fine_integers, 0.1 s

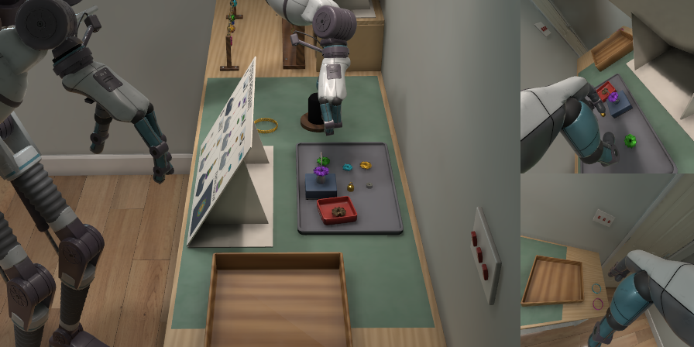R 728 -328 421, 0 0 -100, 100 0 0, 119, tips 21 -14 152, 30 130 154, 6 130 155. L 747 368 120, 1 0 -100, -54 84 0, 28, tips 24 -25 134, 25 -92 136, 9 -54 93. Base. Camera 1518 -1173 1150, -44 70 -56, 85 52 -2
72826,-32842,42082,22205,22212,-1,11900,2131,-1357,15191,2993,12958,15361,575,13027,15451,74662,36827,12002,-8812,30087,-19,2770,2430,-2506,13366,2499,-9182,13566,886,-5449,9275,0,0,0

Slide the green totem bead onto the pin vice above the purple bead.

72941,-32896,41961,22211,22215,-25,11900,2125,-1353,15192,2996,12954,15362,572,13023,15453,74002,37718,6749,-10130,29750,44,2765,2433,-2543,13366,2502,-9187,13562,887,-5451,9287,-5,-1,-2
